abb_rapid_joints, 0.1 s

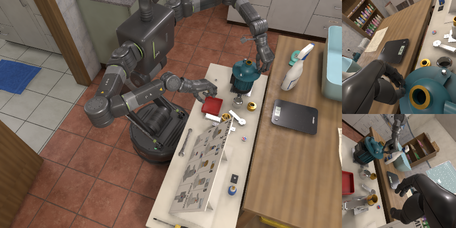R joints 109 70 -98 132 70 -39 11, 435 -155 1064, 46 8 -88, 45 84 31, 35, tips 15 22 124, 23 72 126, 6 72 125, -10 40 66, -21 39 59. L joints 101 53 -100 94 87 -50 12, 560 229 974, 0 0 -100, -86 51 0, 6, tips 15 -36 124, 24 -56 126, 6 -58 125, -10 -41 61, -21 -40 55. Torso joints 283. Base. Camera 708 -831 1976, -33 46 -82, 85 53 -4
T_ROB_R: MoveAbsJ [109.1,69.8,-97.8,132.3,70.0,-38.6,10.7], vmax, fine, tool0;
T_ROB_R: g_MoveTo 35.3;
T_ROB_R: Set_thumb [15.1,21.7,124.3];
T_ROB_R: Set_index [23.5,72.0,125.9];
T_ROB_R: Set_middle [6.0,71.9,125.3];
T_ROB_R: Set_ring [-9.8,39.9,66.4];
T_ROB_R: Set_little [-20.8,39.0,59.4];
T_ROB_L: MoveAbsJ [100.8,53.4,-100.0,94.0,87.2,-49.9,12.0], vmax, fine, tool0;
T_ROB_L: g_MoveTo 5.5;
T_ROB_L: Set_thumb [15.1,-36.2,123.9];
T_ROB_L: Set_index [23.8,-55.9,125.8];
T_ROB_L: Set_middle [6.3,-57.5,125.4];
T_ROB_L: Set_ring [-10.0,-40.6,61.4];
T_ROB_L: Set_little [-21.3,-39.7,55.4];
Set_torso [283.4];
Set_base [0.0,0.0,0.0];

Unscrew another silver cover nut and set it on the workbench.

T_ROB_R: MoveAbsJ [109.8,69.8,-97.5,132.4,70.9,-39.1,10.4], vmax, fine, tool0;
T_ROB_R: g_MoveTo 35.7;
T_ROB_R: Set_thumb [15.3,21.1,124.5];
T_ROB_R: Set_middle [6.0,72.0,125.3];
T_ROB_R: Set_ring [-10.7,40.0,66.0];
T_ROB_R: Set_little [-21.1,38.3,59.5];
T_ROB_L: MoveAbsJ [106.8,50.9,-106.8,100.1,70.1,-56.0,49.6], vmax, fine, tool0;
T_ROB_L: g_MoveTo 0.0;
T_ROB_L: Set_thumb [16.1,-42.1,122.9];
T_ROB_L: Set_index [22.8,-51.9,124.8];
T_ROB_L: Set_middle [6.2,-53.9,124.0];
T_ROB_L: Set_ring [-10.0,-41.1,59.9];
T_ROB_L: Set_little [-21.4,-40.7,53.4];
Set_torso [279.5];
Set_base [0.0,0.1,0.0];
